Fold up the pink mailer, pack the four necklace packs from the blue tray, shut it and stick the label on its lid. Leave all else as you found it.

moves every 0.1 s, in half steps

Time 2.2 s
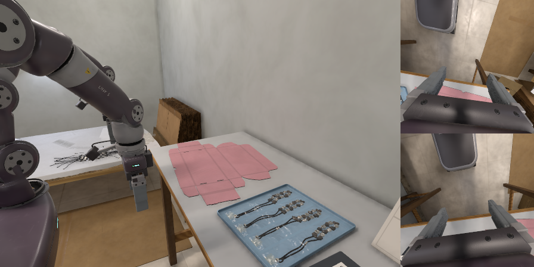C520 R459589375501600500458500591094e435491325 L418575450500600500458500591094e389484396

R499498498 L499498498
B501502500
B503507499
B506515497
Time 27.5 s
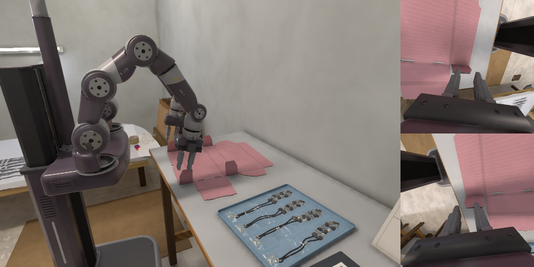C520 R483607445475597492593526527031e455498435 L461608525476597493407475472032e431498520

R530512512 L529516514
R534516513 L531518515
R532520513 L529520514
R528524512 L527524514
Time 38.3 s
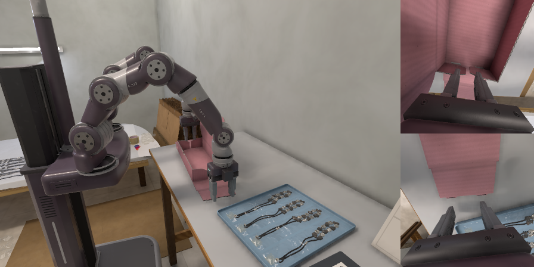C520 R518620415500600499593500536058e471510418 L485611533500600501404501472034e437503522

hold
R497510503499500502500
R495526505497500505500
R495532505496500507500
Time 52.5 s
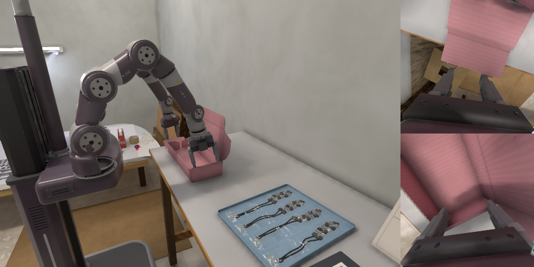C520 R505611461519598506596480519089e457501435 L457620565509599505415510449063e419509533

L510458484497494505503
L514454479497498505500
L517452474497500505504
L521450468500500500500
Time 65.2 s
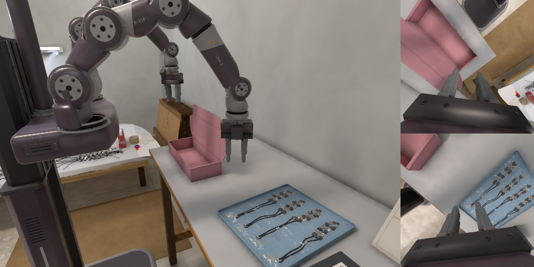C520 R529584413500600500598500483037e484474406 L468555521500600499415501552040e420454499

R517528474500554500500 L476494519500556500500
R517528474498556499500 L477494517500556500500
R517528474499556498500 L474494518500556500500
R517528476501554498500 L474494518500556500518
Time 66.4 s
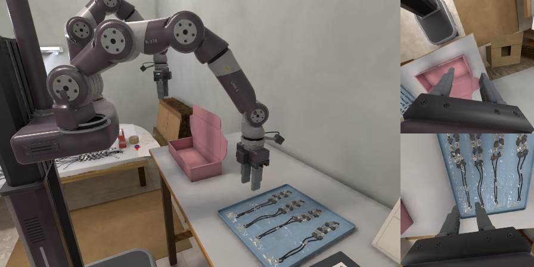C520 R539599400500600500547500412037e493489399 L454552533500600499522501597058e411450502

L474494518500556500500
L476494519500556500500
L476494519500556500500
L476494519500556500500
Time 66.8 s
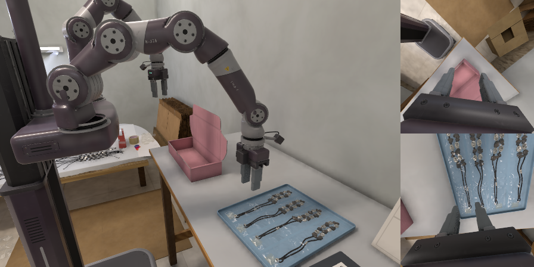C520 R538599400500600500547500412037e493489399 L449551537500600499561501580058e409450503

L476494519500556500500
L474494518501556498500
L475494516501556498500
L477494517502552501500
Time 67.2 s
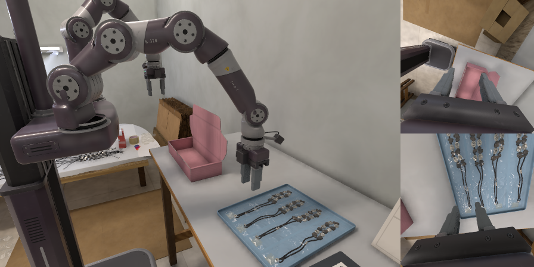C520 R538599400500600500547500412037e493489399 L444550540500600500588500548058e406449503

L485496510502532501500
R498498499 L495498505500512500500
hold
hold
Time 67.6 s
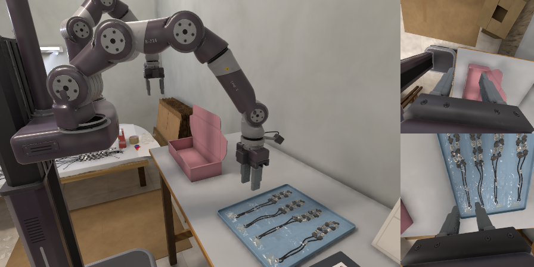C520 R538599400500600500547500412037e493489399 L443550542500600500592500540058e405449504

hold
hold
R496496499 L497498497
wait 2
L498498499
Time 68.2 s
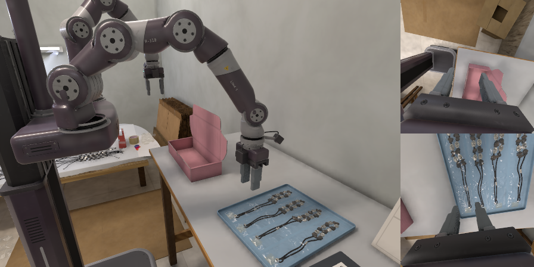C520 R538599400500600500547500412037e493489399 L443550541500600500592500540058e405449503

hold
hold
R495538503500502500500
R493580504
R493602504501502498500
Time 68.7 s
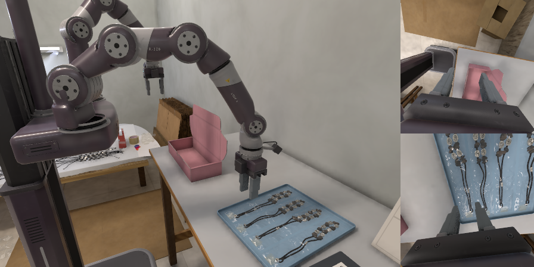C520 R538609401499600500546500411037e495495399 L443550541500600500592500540058e405449503

R495596503501502498500
R496570501
R498540501
R498516499
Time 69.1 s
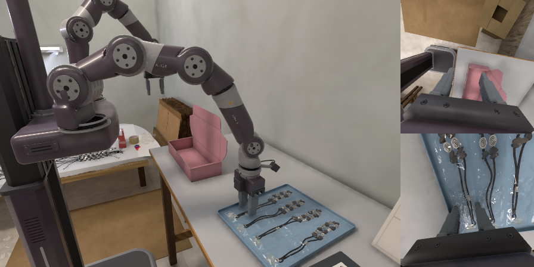C520 R537623401500600500545500411037e498508400 L443550541500600500592500540058e405449503

hold
hold
hold
R498504499
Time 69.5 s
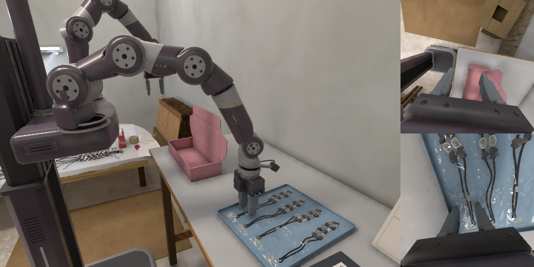C520 R537623401500600500545500411037e498508400 L443550541500600500592500540058e405449503

R498504499500500500492
hold
R498504499500500500492
hold
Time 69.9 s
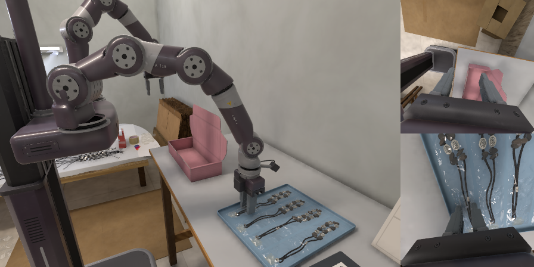C520 R537623401500600500545500411022e498508400 L443550541500600500592500540058e405449503

R496504499500500500492
hold
R496504499500500500494
hold
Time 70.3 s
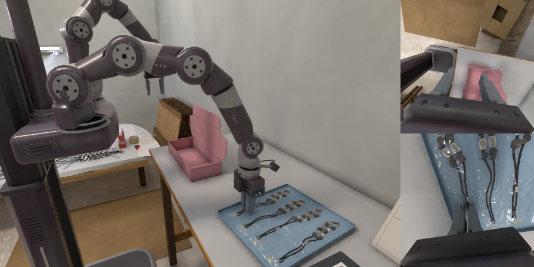C520 R538623401501600500545500411010e498508400 L443550541500600500592500540058e405449503

R496504499499500502496
hold
R496504499500500500496
hold
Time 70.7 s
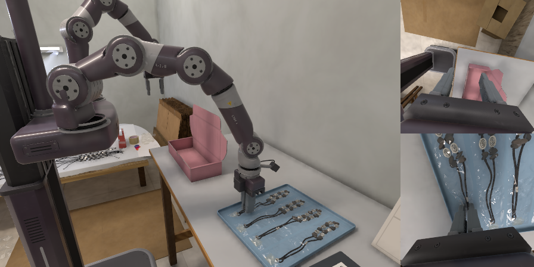C520 R538623401501600500545500411009e498508400 L443550541500600500592500540058e405449503

hold
R496490501
R495474503
R497452503500498500500
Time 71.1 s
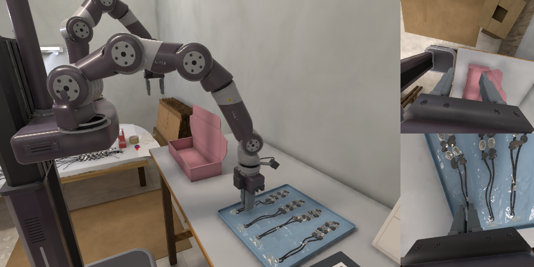C520 R537619402501600500545500411009e498506400 L443550541500600500592500540058e405449503

R495434505500496500500
R492418508500492500500
R491402512500488500500
R490386516499482498500
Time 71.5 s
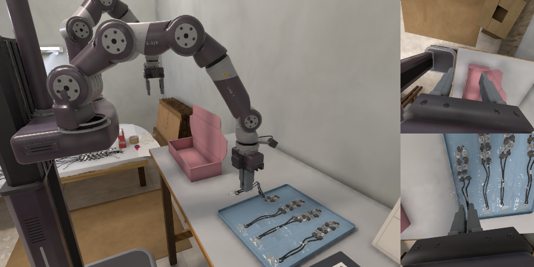C520 R536601404502600500551499414009e493491401 L443550541500600500592500540058e405449503

R486378521499476498500
R482378528499470496500
R476386537501462496500
R469398547501456496500
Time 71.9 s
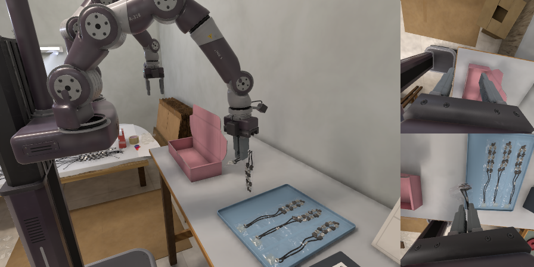C520 R532576410506600501570496429009e482471403 L443550541500600500592500540058e405449503

R464410559500450494500
R457426567500446492500
R451436576500444492500
R446448587500444492500 L498498499
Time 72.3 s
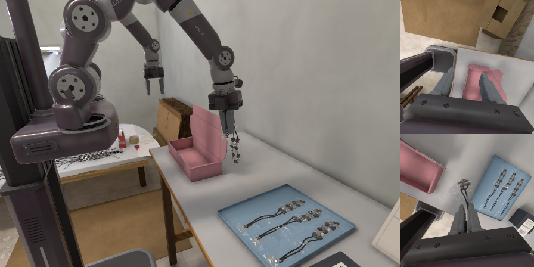C520 R523561425512599503591490460009e469458409 L443550541500600500592500540058e405449503

R443458597500444492500
R441470604500448494500
R440478608502454494500
R443484611502460494500
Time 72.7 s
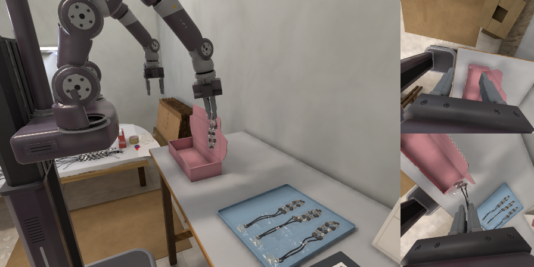C520 R511556447516598507599485494009e458453416 L443550541500600500592500540058e405449503

R445488614501462496500
R447494614501468496500
R450498617503472497500
R451500619503476497500
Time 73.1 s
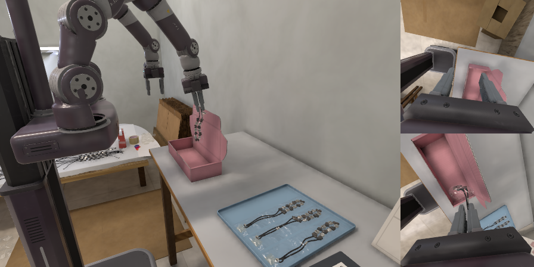C520 R500555472517598510597482515009e453454426 L443550542500600500592500540058e405449503

R453502622502478499500
R453504620502480499500
R453506620503480497500
R457504606503482497500
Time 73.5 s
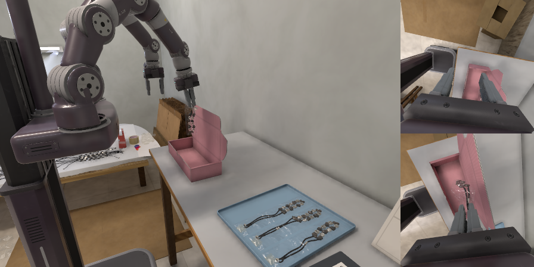C520 R491556497517598512594480528009e450460440 L443550542500600500592500540058e405449503

R462504595501484498500
R469502579502486499500
R475502564502488499500
R479502546502492499500
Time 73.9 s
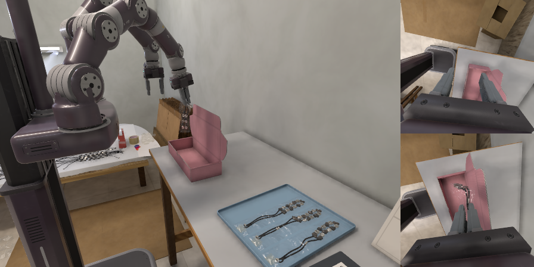C520 R485557513517598514591479536009e448467449 L443550542500600500592500540058e405449503

R485500531501494498500
R491500516
hold
R499498498502498501500
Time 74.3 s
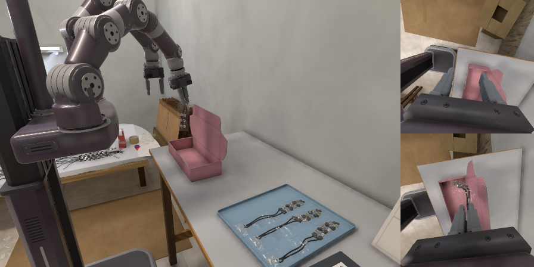C520 R484557517518597515590478538009e447470452 L443550542500600500592500540058e405449503

hold
hold
hold
hold
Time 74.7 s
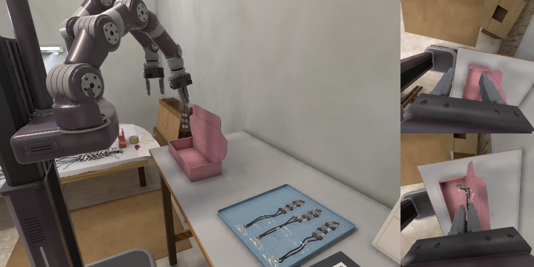C520 R484557517517597515590478538009e447469452 L443550542500600500592500540058e405449503

hold
R501500496
hold
hold
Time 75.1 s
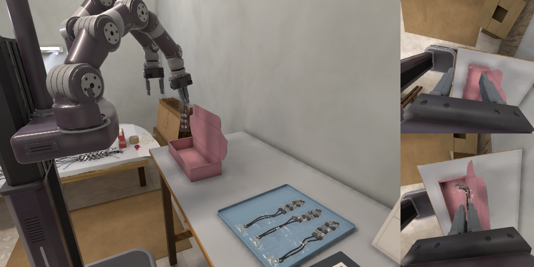C520 R484557516517597515590478538009e448470452 L443550542500600500592500540058e405449503

hold
hold
hold
hold
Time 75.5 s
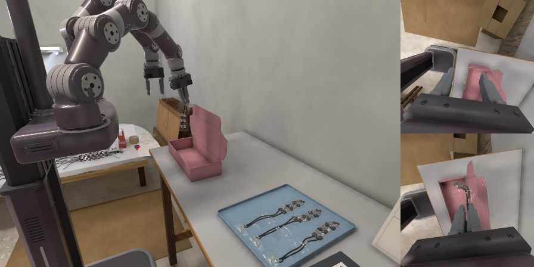C520 R484557516517597515590478538009e448470452 L443550542500600500592500540058e405449503

hold
R500536492495498503500
R503574488488498505500
R504592486489500503500
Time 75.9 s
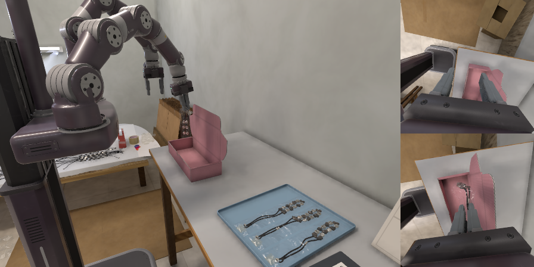C520 R484567515515598510590483540009e450475455 L443550542500600500592500540058e405449503

R504590486493500502500
R506588477495500503500
R510582470497500503500
R515576459
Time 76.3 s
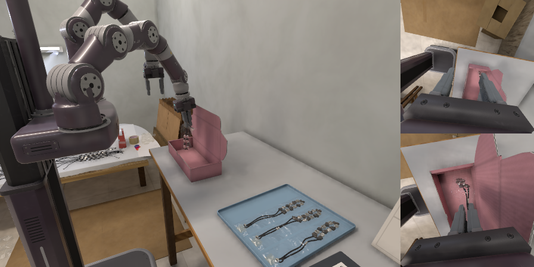C520 R486586511513599506591486540009e453485459 L443550542500600500592500540058e405449503

R520574449
R521570446500500500500
R521566446
R521558446
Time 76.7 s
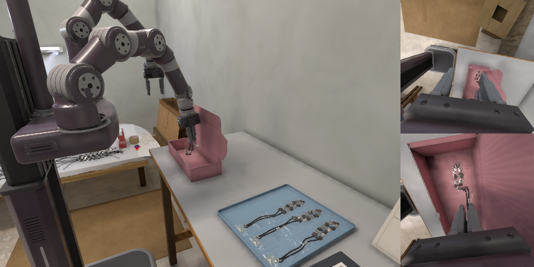C520 R491601500513599506591486540009e459492458 L443550542500600500592500540058e405449503

R523552446
R523550444
R521550444
R521550444
